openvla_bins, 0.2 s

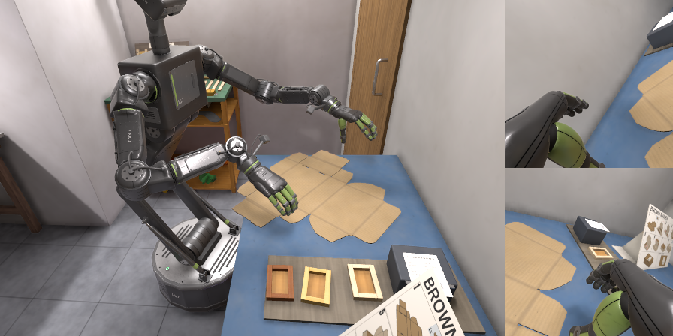R 96 108 950, 37 79 49, 63 17 -76, 68, tips 15 5 125, 21 89 125, 4 88 125, -12 89 122, -28 91 109. L 390 -109 1156, 39 88 26, -63 5 78, 96, tips 15 12 123, 21 -106 124, 4 -106 125, -13 -107 122, -28 -104 102. Base. Camera 694, -6 -84 -54

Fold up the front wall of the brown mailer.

134 144 121 127 129 128 182 128 128 128 128 128 128 128 128 128 128 128 128 128 128 128 140 159 129 123 140 125 255 128 128 128 128 128 128 128 128 128 128 128 128 128 128 128 128 128 128
